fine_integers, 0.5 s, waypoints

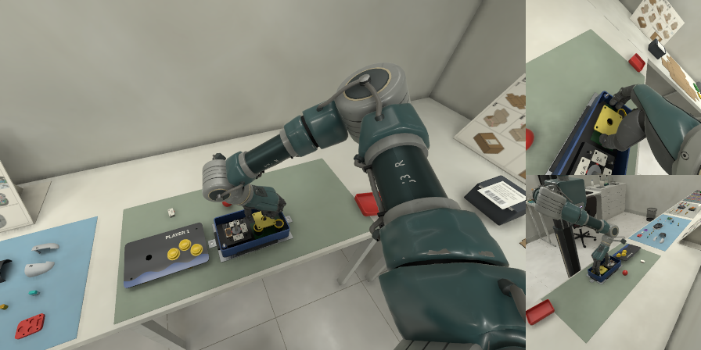R 485 -160 58, 0 -1 -100, 0 -100 1, 60, tips 15 9 124, 24 84 125, 6 84 125, -10 43 57, -22 42 52. Base. Head -20 46. Camera 130 -31 608, 65 -24 -72, -34 -94 0
48505,-16045,5804,31321,10,46,5982,1505,948,12437,2379,8434,12507,632,8426,12485,-1005,4261,5707,-2202,4150,5181,0,0,0,-3514,7990

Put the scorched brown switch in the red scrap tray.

48160,-14455,10012,31381,88,-47,6101,1508,858,12436,2376,8385,12507,627,8393,12490,-996,4098,6334,-2072,3785,5782,-3,-17,3,-3520,7989
